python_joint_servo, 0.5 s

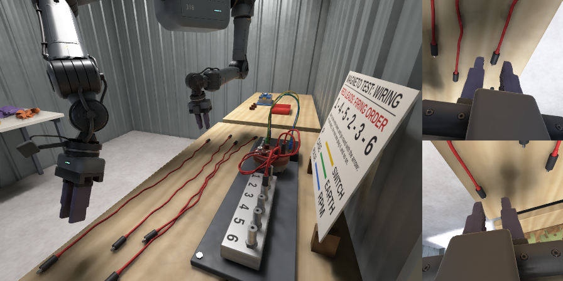R joints 54 58 -97 65 -33 -24 -24, 490 -586 99, 28 -35 -90, 87 48 8, 25. L joints -2 2 -64 93 -37 -101 49, 155 -63 100, 2 18 -98, -79 -60 -13, 25. Torso joints 693. Base. Camera 923 -513 396, -78 50 -39, 54 84 -2
right.servo_j([0.939, 1.020, -1.691, 1.135, -0.581, -0.417, -0.412])
right.gripper.move(0.025)
left.servo_j([-0.035, 0.039, -1.116, 1.623, -0.654, -1.759, 0.856])
left.gripper.move(0.025)
torso.move(0.693)
base.move(0.000, 0.000, 0.000)

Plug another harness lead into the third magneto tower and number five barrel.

right.servo_j([0.869, 0.972, -1.798, 1.055, -0.364, -0.505, -0.566])
left.servo_j([-0.074, -0.086, -0.937, 1.388, -0.697, -1.772, 0.653])
